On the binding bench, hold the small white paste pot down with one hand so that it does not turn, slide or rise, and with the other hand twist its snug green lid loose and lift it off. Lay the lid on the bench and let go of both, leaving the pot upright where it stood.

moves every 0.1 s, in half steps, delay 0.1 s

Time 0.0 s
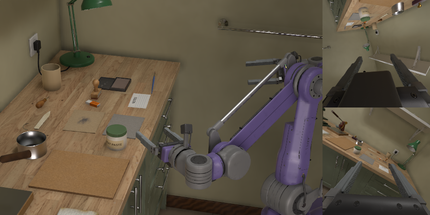C528 R587700699401514506500461592080e677655602 L501697585452507587413488453080e608655587

hold
R489502498 L497502509495502505500
R474508492498498500500 L494506523486506513500
R453516488496498499500 L489512544473514523500
R432522483493496497500 L485518564461522535500
R415526478491494497500 L481522576455530544500
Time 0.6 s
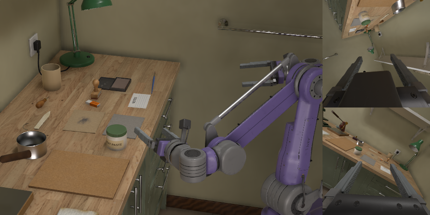C528 R580702697401514505499463593080e678654605 L500699592457514589412471462080e609655587

R407530475491494497500 L478526583450536551500
R407532475491494497500 L478526583451542555500
R409532477491494495500 L479524581453546557500
R413532478491494495500 L480524574457548556500
R417530478491494497500 L480524570461550555500
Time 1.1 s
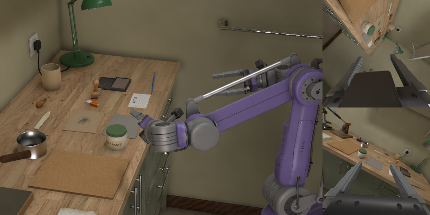C528 R555710691402517498493471595080e675653620 L494705614478538590436425516080e605654581

R423530479491496497500 L481524566465554557500
R426528480491496495500 L483524564467558556500
R428528480493494497500 L482522560471560554500
R432528481493494497500 L481522556473562553500
R436528483493494497500 L483522554477564553500
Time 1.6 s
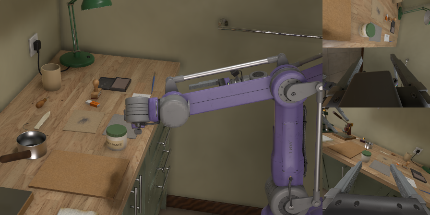C528 R534718685402519492488478597080e664655632 L489712632499559581499419559080e593654579

R438526484493494497500 L484520549480566550500
R440524484493496497500 L483520545482568548500
R444524483493496497500 L483520543483570545500
R447526485493496497500 L485520541485572545500
R449526486493494497500 L484520539489574542500
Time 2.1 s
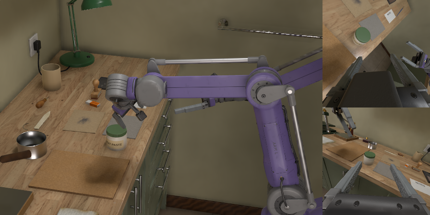C528 R518725681403521486483485597080e652659640 L485717644516575564568445548080e578658582

R453524486493494497500 L484520535491576540500
R455524487493496497500 L483518533492578538500
R457524487493496497500 L485518529492578536500
R459522487495496497500 L484518527494578534500
R464522490495496497500 L484518525495580531500
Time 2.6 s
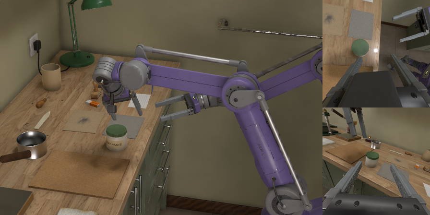C528 R505732677405523480478491597080e641665645 L480723653525587542597478488080e563665590

R466522490493496497500 L484518523497582529500
R468522489493494497500 L483518521497582527500
R468522489496494499500 L483516521496582525500
R470522493496496499500 L485516517495582521500
R474520492495496497500 L484516515497584519500
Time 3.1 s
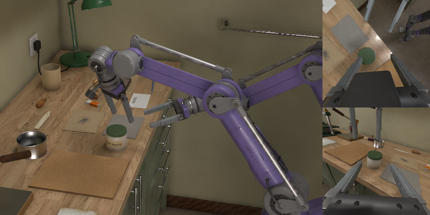C528 R496738674406523475473496596080e632671648 L476727659525595518564498423080e552675599

R478520492495496497500 L484516513496576515500
R480520491496496499500 L486516511498564511500
R479520494 L486516511497544507500
R481520493 L486516513499520504500
R485516496 L490512510
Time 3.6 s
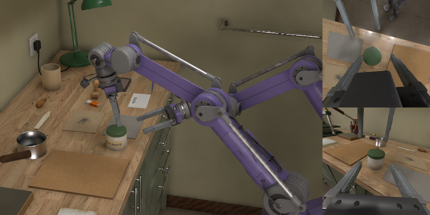C528 R490743672407524472471500596080e626676650 L472731663521598502513499401080e545687607

hold
hold
R502500500 L500500500
hold
R498502498 L498502500
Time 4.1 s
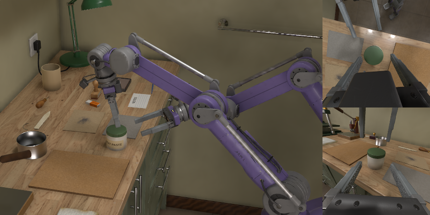C528 R489745672407524472471500596080e625678651 L471733664521598502513500401080e544689608

R489510496 L495510505
R478520492 L490518510
R463526488 L488528512
R453528486 L491532510502498500500
R451522484 L499530506
